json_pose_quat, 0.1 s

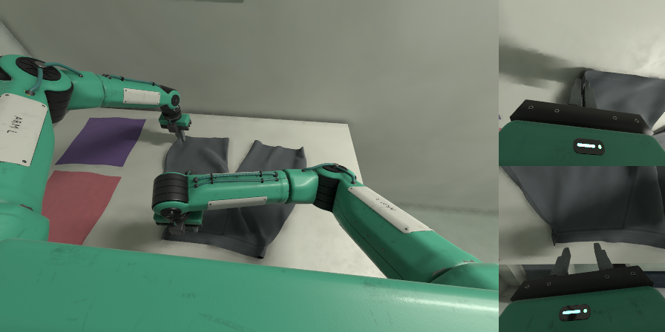R 308 212 896, 0 11 -99, 8 -99 -11, 47. L 712 363 823, -1 0 -100, -1 -100 0, 4. Base. Head 6 54. Camera 128 10 1483, 58 6 -82, 10 -100 0
{"right": {"position": [0.308, 0.212, 0.896], "rotation": [0.056, -0.998, -0.041, -0.001], "gripper": 0.047}, "left": {"position": [0.712, 0.363, 0.823], "rotation": [0.002, -1.000, 0.004, 0.003], "gripper": 0.004}, "base": [0.000, 0.000, 0.000], "head": [0.100, 0.950]}

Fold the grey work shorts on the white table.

{"right": {"position": [0.309, 0.257, 0.889], "rotation": [0.077, -0.996, -0.041, -0.004], "gripper": 0.055}, "left": {"position": [0.712, 0.364, 0.823], "gripper": 0.005}, "head": [0.099, 0.949]}
